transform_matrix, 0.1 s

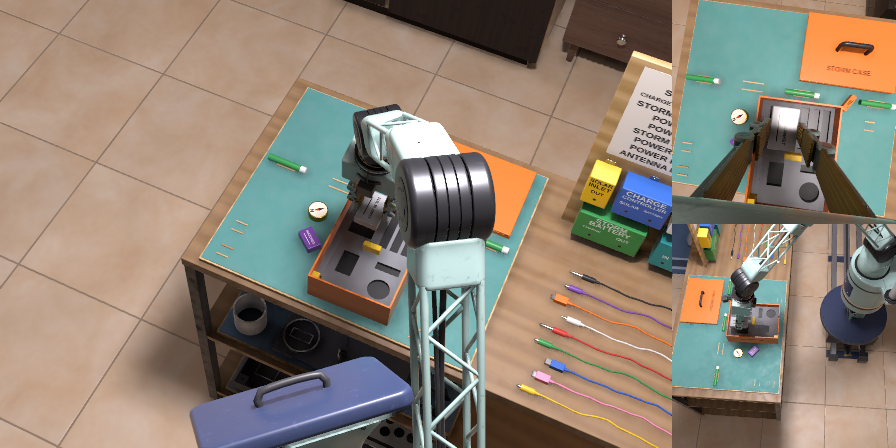R 793 234 945, 19 0 -98, -24 -97 -4, 53. Base. Camera -346 174 2612, 54 6 -84, 18 -98 4
matrix: 0.952 -0.240 0.189 0.793 -0.243 -0.970 -0.004 0.234 0.184 -0.043 -0.982 0.945; gripper: 0.053
base: 0.000 0.000 0.000

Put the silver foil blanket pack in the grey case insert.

matrix: 0.952 -0.234 0.199 0.796 -0.241 -0.971 0.009 0.242 0.191 -0.056 -0.980 0.941; gripper: 0.045
